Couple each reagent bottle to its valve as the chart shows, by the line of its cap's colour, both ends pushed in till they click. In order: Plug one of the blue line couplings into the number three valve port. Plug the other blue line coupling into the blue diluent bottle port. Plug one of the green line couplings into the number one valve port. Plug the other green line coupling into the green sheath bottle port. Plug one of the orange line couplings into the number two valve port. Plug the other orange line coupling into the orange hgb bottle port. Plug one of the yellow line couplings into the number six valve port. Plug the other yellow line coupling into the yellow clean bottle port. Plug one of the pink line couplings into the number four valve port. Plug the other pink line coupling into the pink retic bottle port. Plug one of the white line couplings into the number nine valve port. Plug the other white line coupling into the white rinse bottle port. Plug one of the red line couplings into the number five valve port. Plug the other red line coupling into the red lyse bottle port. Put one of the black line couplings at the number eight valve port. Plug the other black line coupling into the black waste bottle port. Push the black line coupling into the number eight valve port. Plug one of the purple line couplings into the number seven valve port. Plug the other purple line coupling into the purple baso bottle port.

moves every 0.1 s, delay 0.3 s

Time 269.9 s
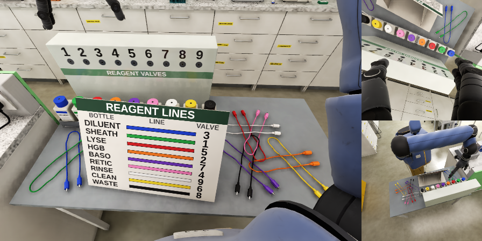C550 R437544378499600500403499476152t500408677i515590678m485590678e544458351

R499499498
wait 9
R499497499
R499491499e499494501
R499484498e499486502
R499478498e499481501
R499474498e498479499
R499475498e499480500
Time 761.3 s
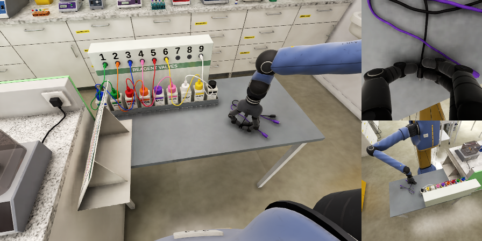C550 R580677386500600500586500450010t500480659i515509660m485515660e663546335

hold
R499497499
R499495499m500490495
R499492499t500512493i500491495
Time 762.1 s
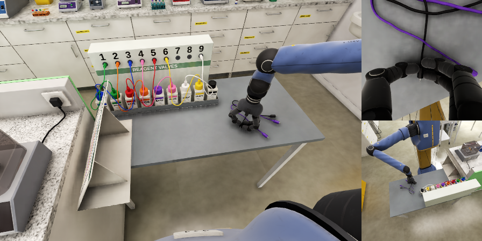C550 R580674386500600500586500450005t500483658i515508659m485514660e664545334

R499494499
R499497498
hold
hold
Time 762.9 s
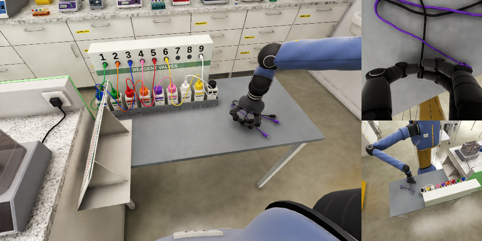C550 R580671386500600500586500450005t500483658i515508659m485514660e664544333

R500507499
R499508499
R499508499
R499506499
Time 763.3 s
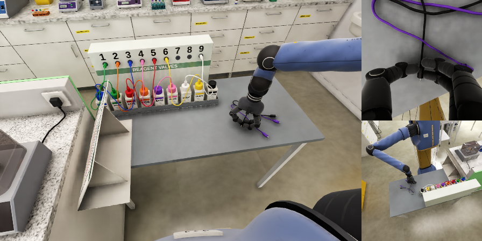C550 R580673386500600500586500450005t500483658i515508659m485514660e664545334

R499502499
hold
hold
hold
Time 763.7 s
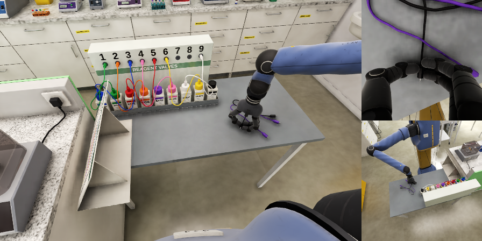C550 R580677386500600500586500450005t500483658i515508659m485514660e663547334

R499499499
R499499500
hold
hold
R500499499
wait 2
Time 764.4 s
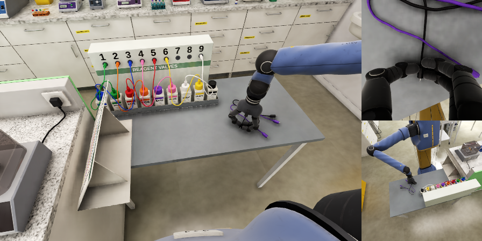C550 R580677386500600500586500450005t500483658i515508659m485514660e663547335

R499499499t500511494i500492496m500491496
Rt500503497i500501498m500499498
Rt500494500i500513500m500508500
Rt500490501i500516500m500512500
Rt500489502i500517501m500512500
Rt500493501i500509501m500507501
Rt500496501
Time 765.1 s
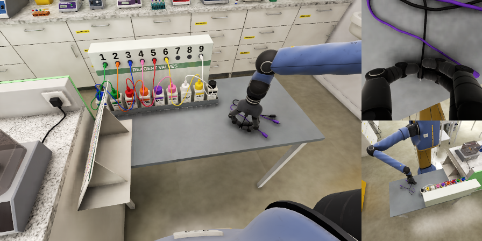C550 R580677386500600500586500450008t500482658i515511659m485516659e663547335

Rt500497501
Rt500498500m500499500
hold
hold
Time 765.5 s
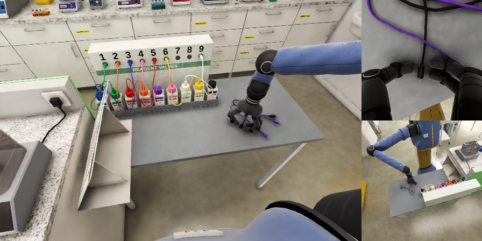C550 R580677386500600500586500450031t500473659i515526660m485526660e663547335

Rt500501500
hold
Rt500502500i500499500
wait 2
R499498499
R499496499
R499492499
R500488499
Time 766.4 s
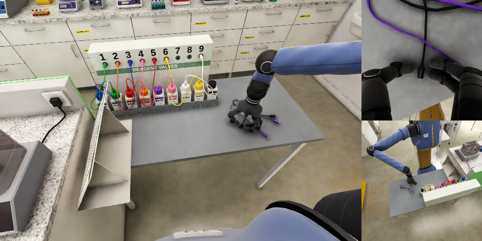C550 R580677386500600500586500450030t500473658i515525660m485525660e663547335

R500485499e502495497
R500484498e502493497
R499486498
R499490499
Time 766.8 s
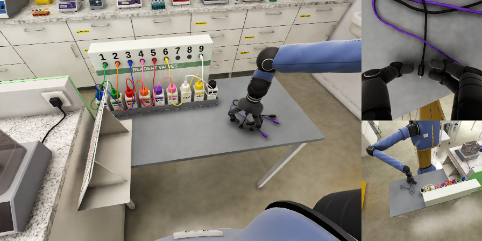C550 R580673386500600500586500450030t500473658i515525660m485525660e664546334

R499495499
R499497499
hold
hold
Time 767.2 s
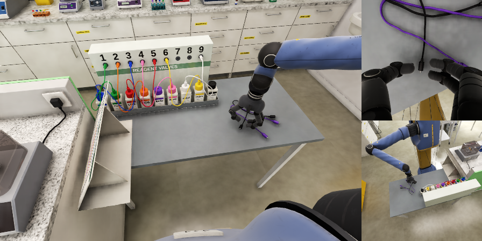C550 R580669386500600500586500450030t500473658i515525660m485525660e665544333

R501499496500499500500
R503500493
R506500489500498499500
R507500486500497499500
R506501487500497500500
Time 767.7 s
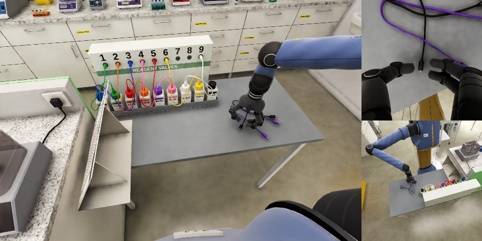C550 R580669385500600500587500450030t500473658i515525660m485525660e665544332

R504503490500498500500
R502505495
R500506498
R499506499
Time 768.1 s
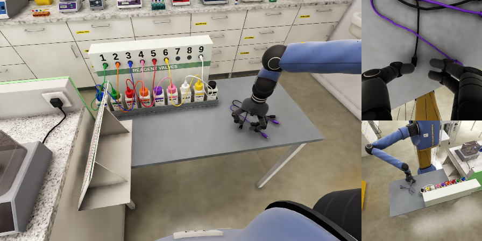C550 R583670381500600500589500453030t500473658i515525660m485525660e668546329

R499505499
hold
R500498499
R500494499
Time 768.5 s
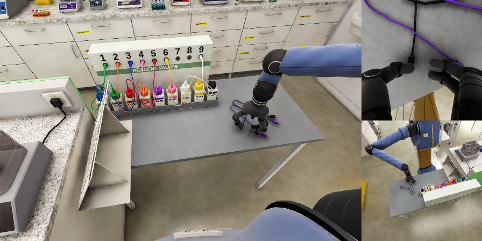C550 R583673379500600500589499454030t500473658i515525660m485525660e668547328

R499489499
R497489502
R494491507500501500500
R492494511500503500500
